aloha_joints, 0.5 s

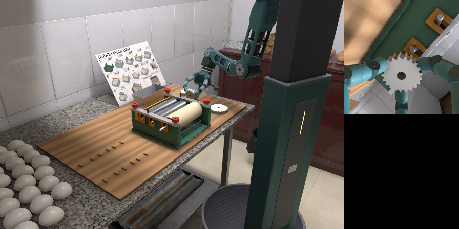R joints -2 6 92 28 -105 -115, 330 180 113, -44 81 -38, -28 28 92, 44, tips 0 -31 152, 27 15 152, -26 15 152. Torso joints 715. Base. Camera -788 871 644, 80 -41 -44, -47 -89 -1
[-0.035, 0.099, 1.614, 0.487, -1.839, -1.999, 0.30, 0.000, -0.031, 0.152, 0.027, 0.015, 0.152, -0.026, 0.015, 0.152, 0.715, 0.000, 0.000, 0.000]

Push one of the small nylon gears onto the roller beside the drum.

[0.031, 0.018, 1.458, 0.671, -1.785, -1.965, 0.20, 0.000, -0.005, 0.140, -0.005, -0.003, 0.133, 0.006, -0.003, 0.133, 0.715, 0.000, 0.000, 0.000]
